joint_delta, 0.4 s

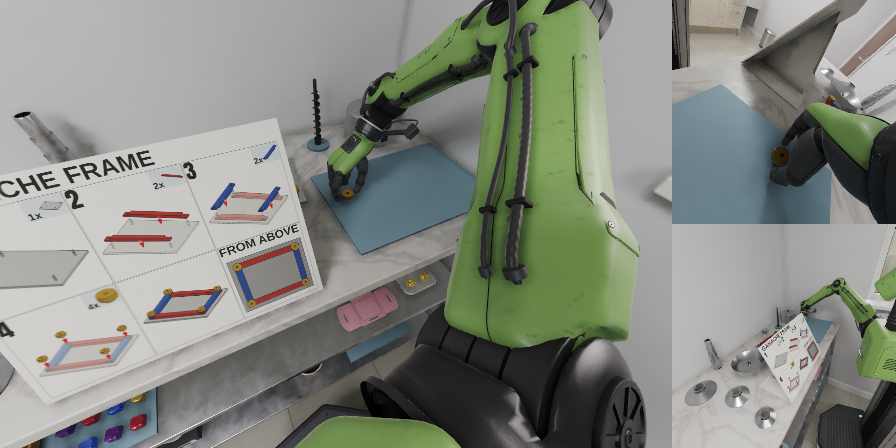R joints -44 132 83 61 64, 475 -367 26, 0 0 -100, 11 99 0, 25, tips 15 19 124, 15 75 126, 7 44 74, -10 40 66. Torso joints 555. Base. Head -38 48. Camera 112 -49 448, 53 -41 -74, -62 -79 0

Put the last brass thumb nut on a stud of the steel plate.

R499500499502500488t500508500i500491500m500500500r500500500 B500500500
